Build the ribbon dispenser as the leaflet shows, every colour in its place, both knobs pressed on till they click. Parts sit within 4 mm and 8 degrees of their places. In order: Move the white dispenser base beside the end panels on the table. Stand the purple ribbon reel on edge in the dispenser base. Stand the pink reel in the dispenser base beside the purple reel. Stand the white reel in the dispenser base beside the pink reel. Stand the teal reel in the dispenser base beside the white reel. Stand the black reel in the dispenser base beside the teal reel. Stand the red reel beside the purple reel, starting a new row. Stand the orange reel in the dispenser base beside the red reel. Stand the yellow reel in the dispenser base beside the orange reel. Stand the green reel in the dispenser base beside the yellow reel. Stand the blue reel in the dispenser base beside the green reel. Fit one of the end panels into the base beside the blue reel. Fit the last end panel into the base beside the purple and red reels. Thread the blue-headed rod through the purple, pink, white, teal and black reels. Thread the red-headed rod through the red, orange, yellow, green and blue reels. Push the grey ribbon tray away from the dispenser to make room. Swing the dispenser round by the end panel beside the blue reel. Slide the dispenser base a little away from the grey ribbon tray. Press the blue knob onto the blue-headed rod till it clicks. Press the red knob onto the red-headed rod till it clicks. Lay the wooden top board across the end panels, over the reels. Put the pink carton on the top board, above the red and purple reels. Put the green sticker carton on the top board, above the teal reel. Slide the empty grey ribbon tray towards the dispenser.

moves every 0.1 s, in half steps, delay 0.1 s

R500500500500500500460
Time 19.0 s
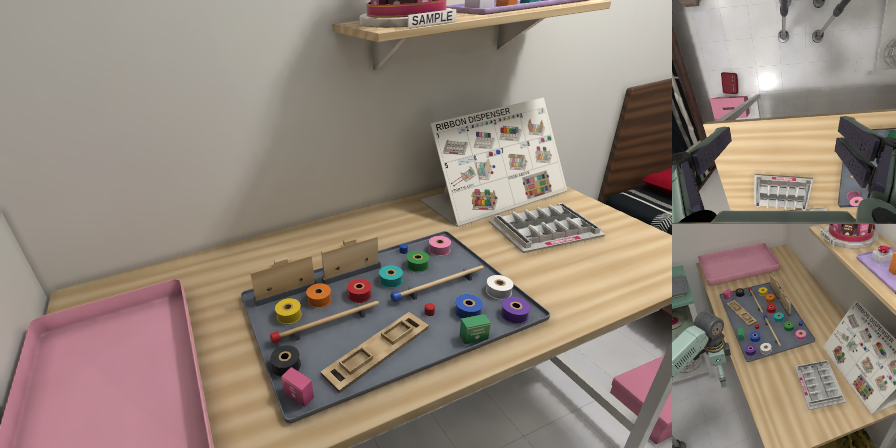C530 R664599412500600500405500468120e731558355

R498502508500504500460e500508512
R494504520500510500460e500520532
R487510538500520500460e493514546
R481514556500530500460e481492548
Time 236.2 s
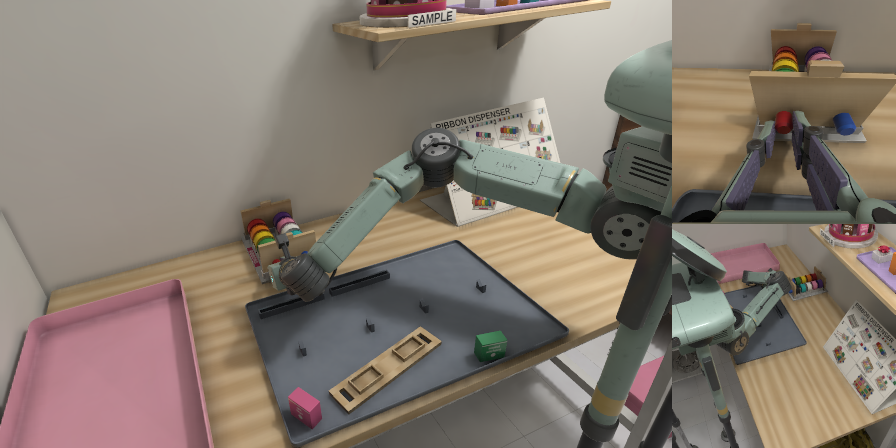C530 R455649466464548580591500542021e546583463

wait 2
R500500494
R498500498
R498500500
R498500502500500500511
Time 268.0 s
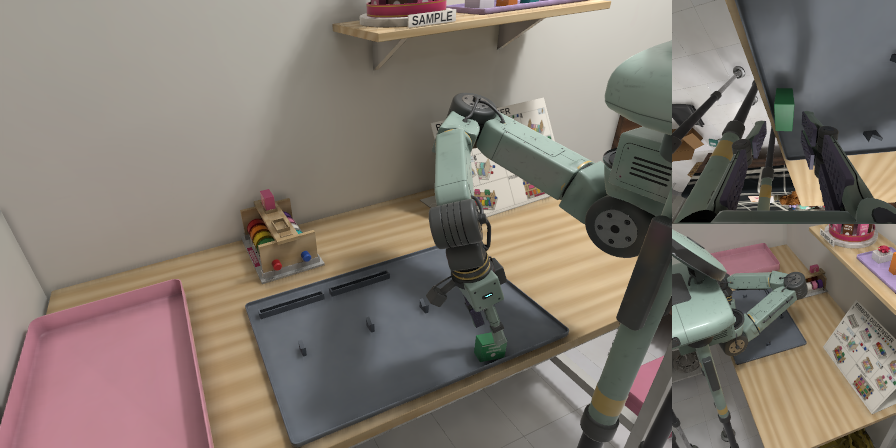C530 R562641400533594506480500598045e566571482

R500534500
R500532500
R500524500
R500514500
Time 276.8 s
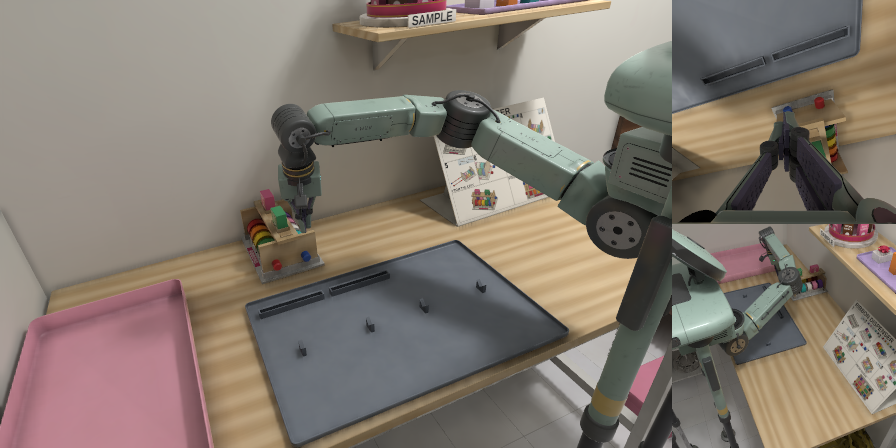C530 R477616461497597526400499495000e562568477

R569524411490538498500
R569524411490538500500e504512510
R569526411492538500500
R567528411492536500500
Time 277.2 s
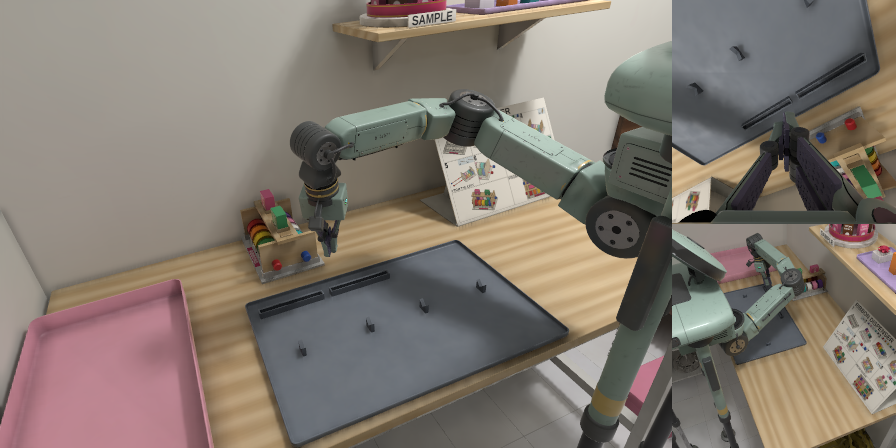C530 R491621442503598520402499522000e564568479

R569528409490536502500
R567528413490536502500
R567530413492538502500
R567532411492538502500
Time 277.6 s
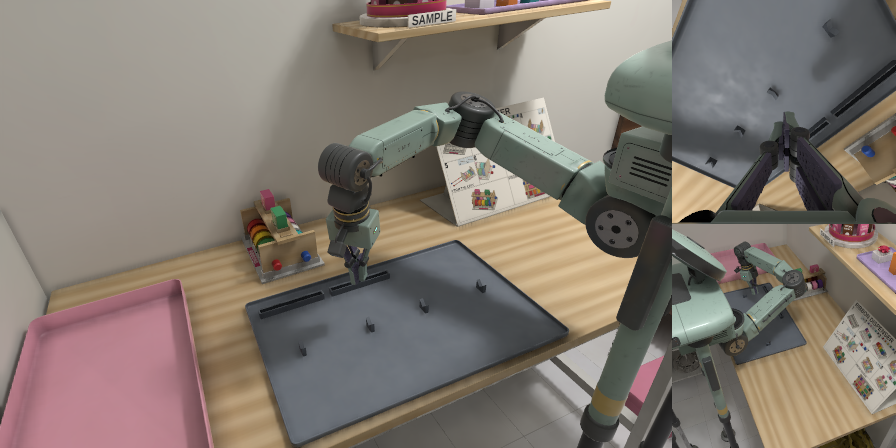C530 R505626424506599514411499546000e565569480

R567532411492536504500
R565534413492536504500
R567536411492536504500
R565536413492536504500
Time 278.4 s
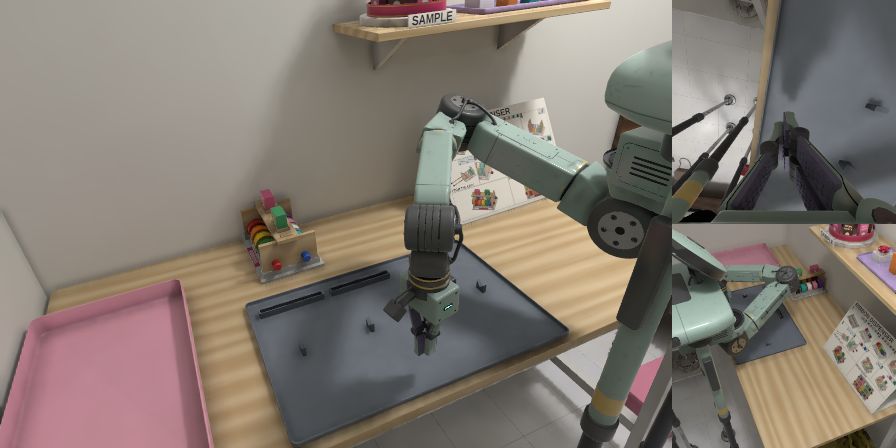C530 R535642386502600502450499586000e555568470

R539546451496520502500
R522546472496512502500
R508538490498506502500
R502526498
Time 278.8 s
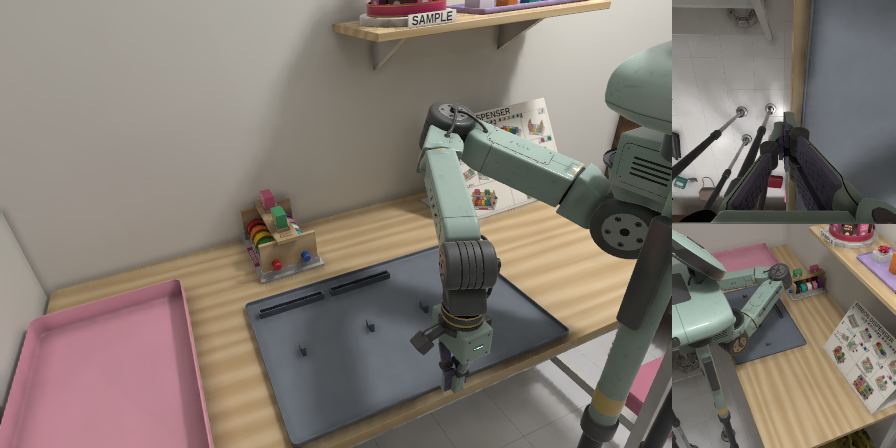C530 R542650377500600500461500592000e551570465

R500512500
hold
hold
hold
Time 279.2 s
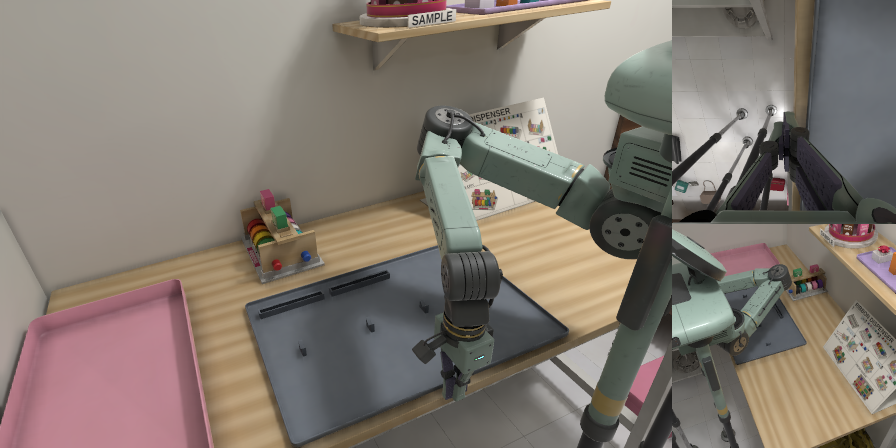C530 R542654377500600500462500592000e550572464

R498502502
R496506506
R494510512
R492512518
R490508522
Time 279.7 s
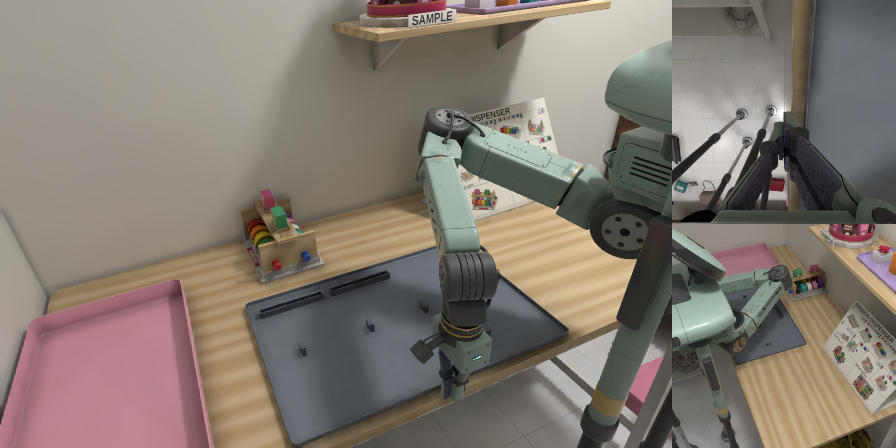C530 R541655378500600500462500592000e550572465

R490504524
R490502524
R490502528
R490500526
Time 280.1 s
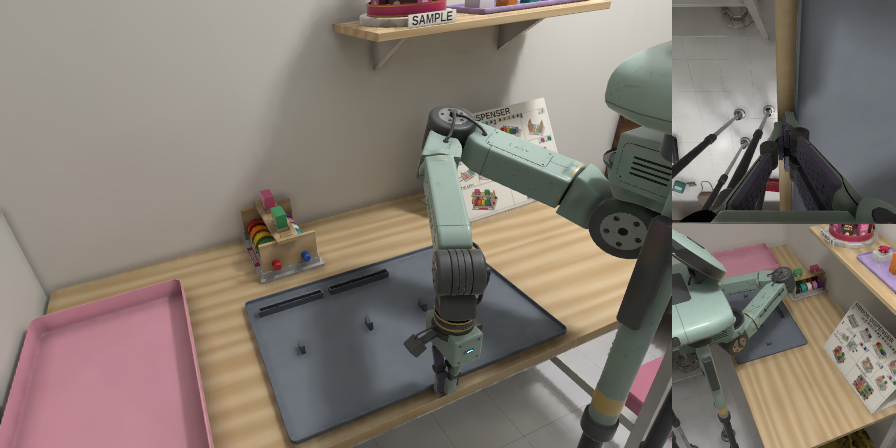C530 R539656383500600500462500592000e554573471

R490500526
R490500524
R492500522
R494500516
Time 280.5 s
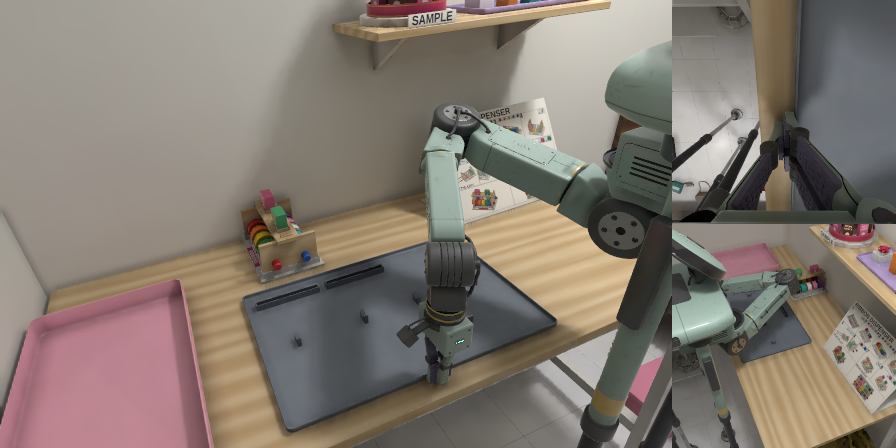C530 R537656388500600500462500592000e557573474

R496500510
R498500506
hold
hold
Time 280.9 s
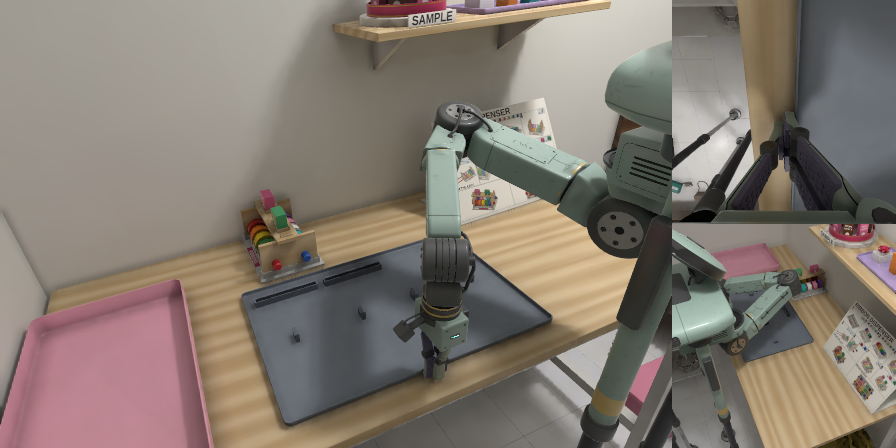C530 R536656390500600500462500592000e558573475

hold
R502496496
R504488490
R506472486
R506454486500500498540
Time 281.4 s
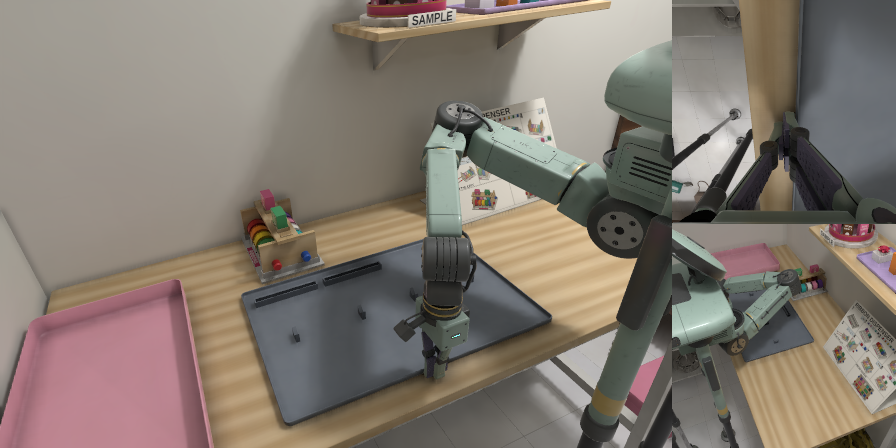C530 R536655390500600500462500592000e558572475

R504434486498500498540
R502420490500500500540e510472498
R502416494500500500540e506494504
R502424496500500500540e502504504
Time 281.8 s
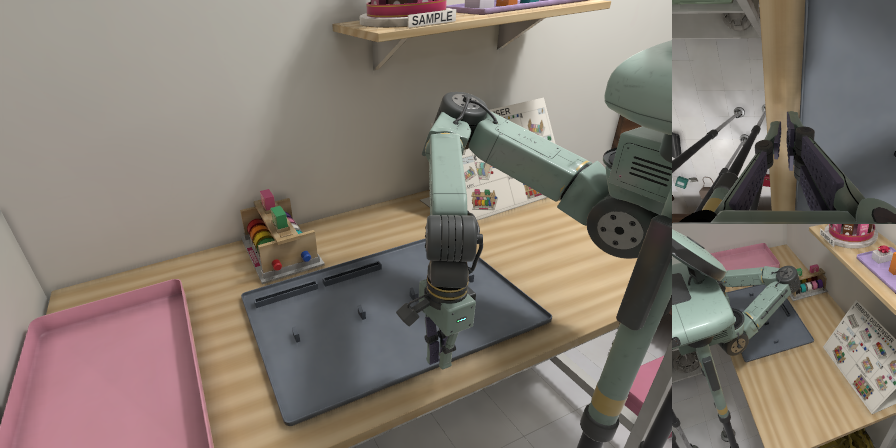C530 R537642387500600500462500592011e559567474

R500444498500500500540e502498500
R500464498500500498532
R500482498
hold
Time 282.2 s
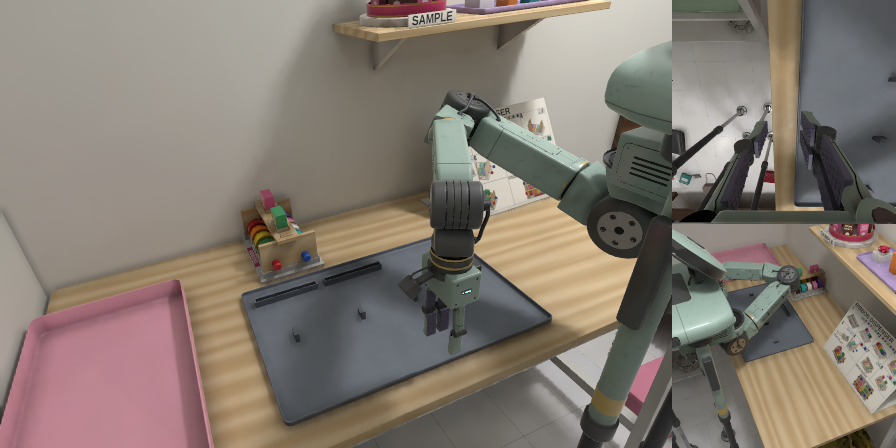C530 R538629387500600500462500592046e560566474

R500500500
hold
hold
hold
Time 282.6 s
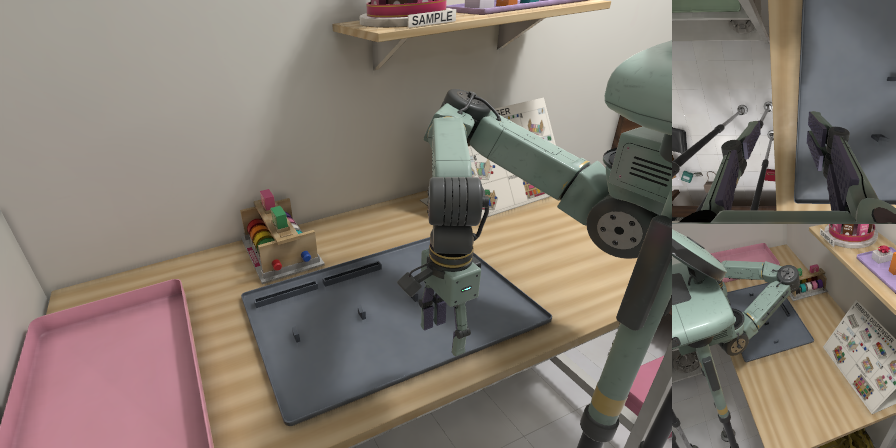C530 R538629386501600500462501592060e560566474

hold
hold
hold
hold
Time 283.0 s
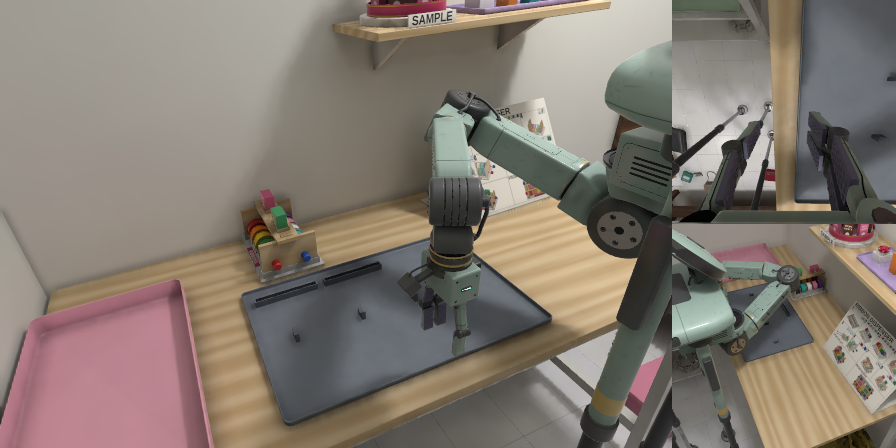C530 R538629386501600500462501592060e560566474

hold
hold
hold
hold
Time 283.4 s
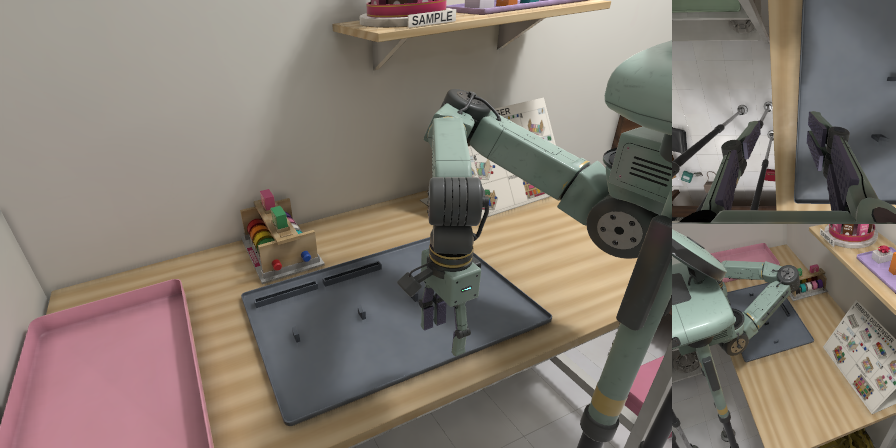C530 R538629386501600500462501592060e560566474

done
